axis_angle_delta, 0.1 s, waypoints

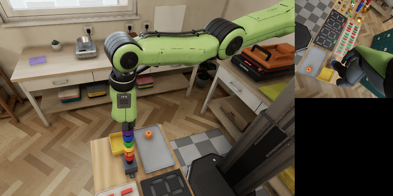R 683 -163 421, -9 -57 -82, 23 78 -57, 49, tips 15 14 125, 24 79 125, 7 78 126, -10 40 66. Base. Camera 772 172 815, -31 -65 -69, -92 38 5

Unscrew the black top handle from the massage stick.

position: 0.2 -0.1 0.0; rotation: 0.08 -0.07 -0.99 41.3; gripper: 4.9; thumb: 0.1 -0.1 0.0; index: 0.0 0.0 0.0; middle: 0.0 -0.1 0.0; ring: 0.0 0.0 0.0
base: 0.0 0.0 0.0
